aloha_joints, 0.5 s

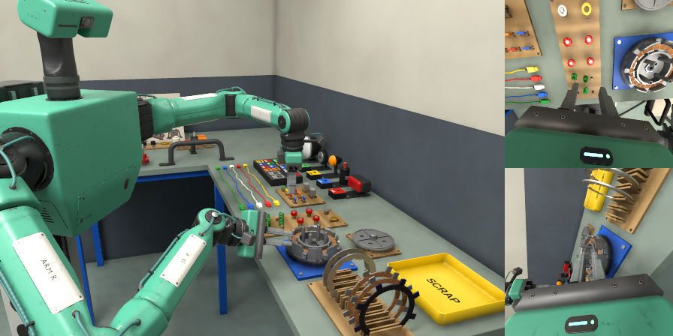R joints 50 23 -78 116 -7 -59 128, 574 89 106, 79 53 -30, 3 -53 -85, 12. L joints 91 63 -91 110 91 -90 63, 542 341 145, 0 0 -100, 27 -96 0, 40. Torso joints 640. Base. Camera 714 -750 585, -25 91 -33, 97 26 0
[1.590, 1.094, -1.580, 1.913, 1.581, -1.575, 1.095, 0.36, 0.880, 0.395, -1.362, 2.021, -0.124, -1.023, 2.236, 0.11, 0.640, 0.000, 0.000, 0.000]

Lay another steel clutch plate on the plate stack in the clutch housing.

[1.589, 1.095, -1.581, 1.914, 1.580, -1.574, 1.094, 0.36, 1.164, 0.530, -1.534, 2.017, 0.126, -0.946, 1.840, 0.11, 0.641, 0.000, 0.000, 0.000]
